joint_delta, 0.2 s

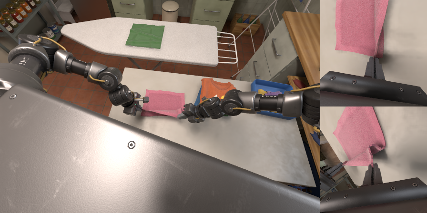R joints 72 15 -124 94 -18 -4 -24, 405 21 834, -9 59 -80, 4 -80 -60, 3. L joints 59 49 -105 121 -45 -44 61, 368 245 837, 23 -16 -96, -97 -15 -21, 3. Torso joints 855. Base. Camera 108 23 1530, 41 16 -90, 36 -93 0

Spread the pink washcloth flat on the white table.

R475499492512502466456497 L449497487507559430454498 T499 B500500500
